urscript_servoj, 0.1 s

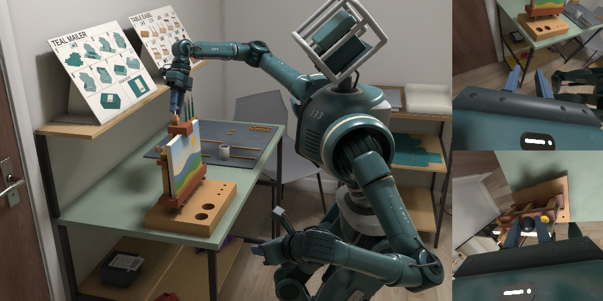R joints 125 50 -112 82 -52 79 56, 529 -245 327, 15 41 -90, -43 -79 -44, 29. L joints -26 40 50 120 -70 90 123, 312 357 167, 44 -76 -48, -87 -50 -1, 32. Torso joints 371. Base. Camera 441 1317 835, -5 -92 -39, -100 6 -3
servoj([2.1799, 0.8774, -1.9551, 1.4231, -0.9147, 1.3782, 0.9751]) # right
rq_move(187) # right
servoj([-0.4599, 0.6983, 0.8703, 2.0891, -1.2165, 1.5668, 2.1384]) # left
rq_move(181) # left
set_torso([0.371])
set_base([0.000, 0.000, 0.0000])

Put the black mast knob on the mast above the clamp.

servoj([2.2760, 0.7070, -1.9794, 1.3464, -0.9003, 1.5253, 1.0294]) # right
rq_move(255) # right
servoj([-0.4604, 0.6970, 0.8694, 2.0876, -1.2169, 1.5671, 2.1358]) # left
set_base([0.000, 0.000, -0.0002])
